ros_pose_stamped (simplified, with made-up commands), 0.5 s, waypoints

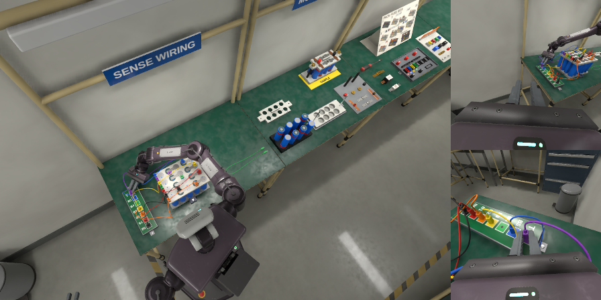R 584 3 51, -15 81 -56, 98 18 1, 11. L 345 469 295, 67 -66 -34, -70 -71 0, 19. Base. Camera -23 82 1560, 21 -37 -91, -79 -62 7
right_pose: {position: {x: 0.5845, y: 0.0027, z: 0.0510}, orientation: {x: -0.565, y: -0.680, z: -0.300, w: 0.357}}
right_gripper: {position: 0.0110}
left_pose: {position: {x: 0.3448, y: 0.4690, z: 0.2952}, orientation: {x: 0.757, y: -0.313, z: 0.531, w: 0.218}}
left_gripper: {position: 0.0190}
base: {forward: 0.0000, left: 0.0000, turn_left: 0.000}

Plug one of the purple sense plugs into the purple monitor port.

right_pose: {position: {x: 0.5836, y: 0.0007, z: 0.0344}, orientation: {x: -0.571, y: -0.681, z: -0.296, w: 0.350}}
right_gripper: {position: 0.0004}
left_pose: {position: {x: 0.3455, y: 0.4689, z: 0.2951}, orientation: {x: 0.757, y: -0.313, z: 0.531, w: 0.218}}
base: {forward: -0.0001, left: -0.0001, turn_left: 0.000}
